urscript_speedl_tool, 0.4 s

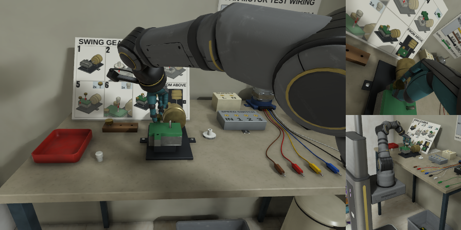R -32 239 500, 0 100 -1, 42 1 91, 11, tips 13 22 104, 13 53 105, 6 37 57. Base. Camera 1179, 2 42 91, 100 -4 0

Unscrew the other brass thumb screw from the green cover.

speedl(in_tool([0.000, -0.001, 0.001, 0.00, -0.02, -2.10]), a=5)
rq_move(255)
set_thumb([0.000, 0.000, 0.000])
set_index([0.000, 0.000, 0.000])
set_middle([0.000, 0.000, -0.004])
set_base([0.000, 0.000, 0.000])
